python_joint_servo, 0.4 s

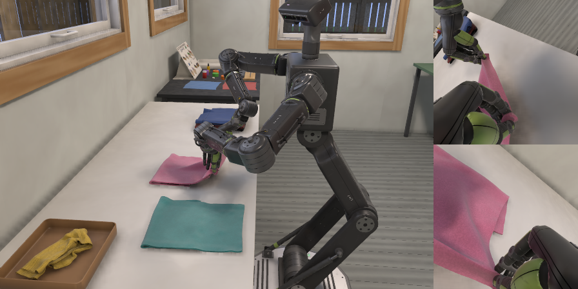R joints 94 16 -128 129 44 -89 140, 353 -84 868, -1 -5 -100, 96 -26 0, 0, tips 17 35 124, 22 51 126, 5 44 124, -13 47 122, -28 49 109. L joints 51 55 -70 113 92 -58 -56, 370 140 867, 9 -2 -100, 17 99 0, 0, tips 18 -50 122, 22 -66 125, 5 -63 125, -13 -59 122, -27 -62 109. Torso joints 450. Base. Camera 183 1492 1534, 12 -92 -38, -99 -13 0
right.servo_j([1.646, 0.274, -2.232, 2.258, 0.764, -1.549, 2.436])
right.gripper.move(0.000)
right.move_thumb(0.017, 0.035, 0.124)
right.move_index(0.022, 0.051, 0.126)
right.move_middle(0.005, 0.044, 0.124)
right.move_ring(-0.013, 0.047, 0.122)
right.move_little(-0.028, 0.049, 0.109)
left.servo_j([0.895, 0.967, -1.224, 1.966, 1.605, -1.013, -0.974])
left.gripper.move(0.000)
left.move_thumb(0.018, -0.050, 0.122)
left.move_index(0.022, -0.066, 0.125)
left.move_middle(0.005, -0.063, 0.125)
left.move_ring(-0.013, -0.059, 0.122)
left.move_little(-0.027, -0.062, 0.109)
torso.move(0.450)
base.move(0.000, 0.000, 0.000)

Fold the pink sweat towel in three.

right.servo_j([1.540, 0.270, -2.226, 2.254, 0.696, -1.618, 2.461])
right.move_thumb(0.020, 0.071, 0.105)
right.move_index(0.018, 0.028, 0.114)
right.move_middle(0.005, 0.037, 0.120)
left.servo_j([0.850, 0.975, -1.249, 1.979, 1.563, -0.971, -0.988])
left.move_thumb(0.020, -0.078, 0.105)
left.move_index(0.021, -0.046, 0.118)
left.move_middle(0.004, -0.054, 0.121)
